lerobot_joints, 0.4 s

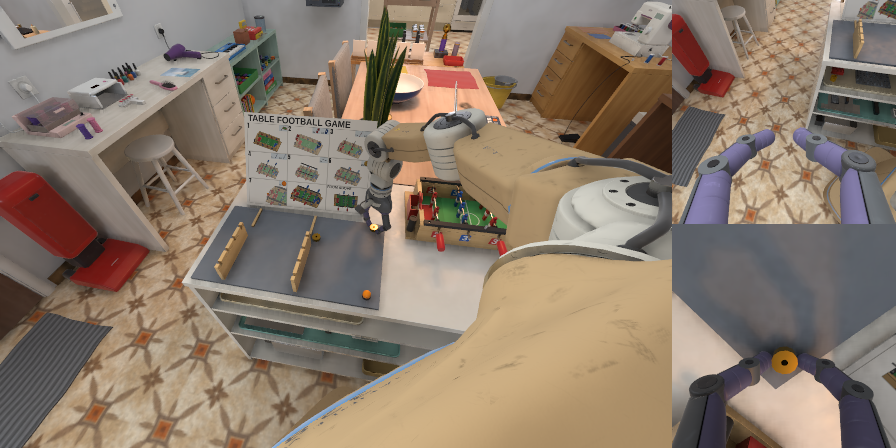R joints 72 42 -103 40 -62 10 95, 425 -501 25, 0 0 -100, 100 -4 0, 23, tips 0 -19 146, 0 20 147. L joints -9 58 22 115 -65 -5 153, 407 382 216, 63 -44 -64, -57 -82 0, 17, tips 0 17 146, 0 -17 146. Torso joints 537. Base. Head -40 48. Camera 79 -50 655, 51 -43 -74, -64 -77 0
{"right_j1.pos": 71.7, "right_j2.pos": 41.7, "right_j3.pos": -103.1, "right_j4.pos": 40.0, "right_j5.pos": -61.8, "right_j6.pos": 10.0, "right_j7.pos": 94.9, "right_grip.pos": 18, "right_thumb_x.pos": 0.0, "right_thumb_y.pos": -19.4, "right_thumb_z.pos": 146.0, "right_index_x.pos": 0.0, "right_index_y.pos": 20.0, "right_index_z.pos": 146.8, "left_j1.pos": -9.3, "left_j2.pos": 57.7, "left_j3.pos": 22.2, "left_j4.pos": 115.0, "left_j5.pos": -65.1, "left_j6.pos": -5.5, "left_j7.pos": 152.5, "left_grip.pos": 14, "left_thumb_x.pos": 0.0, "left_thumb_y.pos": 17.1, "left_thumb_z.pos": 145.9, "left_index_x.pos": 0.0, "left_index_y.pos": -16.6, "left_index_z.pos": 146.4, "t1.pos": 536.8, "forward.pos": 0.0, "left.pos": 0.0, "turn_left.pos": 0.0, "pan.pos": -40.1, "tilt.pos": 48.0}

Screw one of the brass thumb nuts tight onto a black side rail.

{"right_j1.pos": 71.7, "right_j2.pos": 41.7, "right_j3.pos": -103.1, "right_j4.pos": 40.0, "right_j5.pos": -61.8, "right_j6.pos": 10.0, "right_j7.pos": 94.9, "right_grip.pos": 4, "right_thumb_x.pos": 0.0, "right_thumb_y.pos": -9.4, "right_thumb_z.pos": 142.0, "right_index_x.pos": 0.0, "right_index_y.pos": 3.9, "right_index_z.pos": 140.7, "left_j1.pos": -9.3, "left_j2.pos": 57.7, "left_j3.pos": 22.3, "left_j4.pos": 115.0, "left_j5.pos": -65.1, "left_j6.pos": -5.5, "left_j7.pos": 152.5, "left_grip.pos": 14, "left_thumb_x.pos": 0.0, "left_thumb_y.pos": 17.3, "left_thumb_z.pos": 145.9, "left_index_x.pos": 0.0, "left_index_y.pos": -16.8, "left_index_z.pos": 146.5, "t1.pos": 536.8, "forward.pos": -0.1, "left.pos": -0.1, "turn_left.pos": 0.0, "pan.pos": -40.0, "tilt.pos": 48.0}
